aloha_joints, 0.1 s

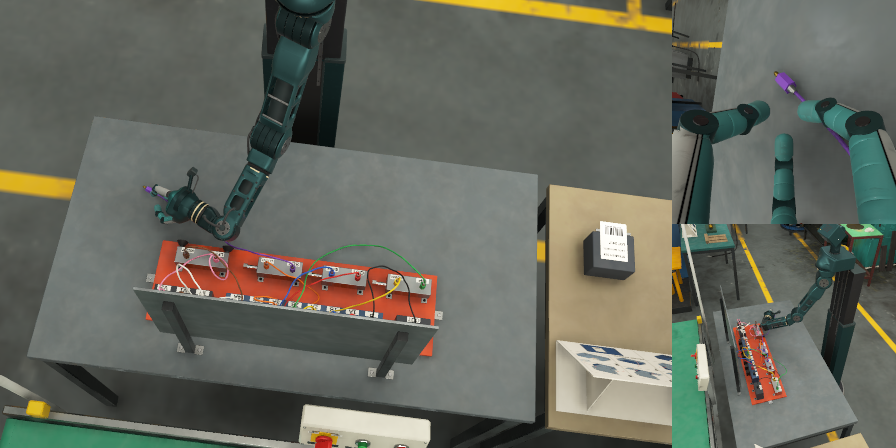R joints 27 21 48 -91 -93 -70, 315 -372 40, -39 -68 -62, 30 54 -79, 30, tips 0 -23 152, 20 12 153, -20 12 152. Torso joints 773. Base. Camera 1149 25 1927, -39 4 -92, -3 100 6
[0.473, 0.367, 0.846, -1.587, -1.623, -1.216, 0.20, 0.000, -0.023, 0.152, 0.020, 0.012, 0.153, -0.020, 0.012, 0.152, 0.773, 0.000, 0.000, 0.000]

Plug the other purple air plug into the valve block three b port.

[0.540, 0.300, 0.945, -1.619, -1.534, -1.246, 0.21, 0.000, -0.024, 0.153, 0.020, 0.011, 0.152, -0.020, 0.011, 0.152, 0.773, 0.000, 0.000, 0.000]
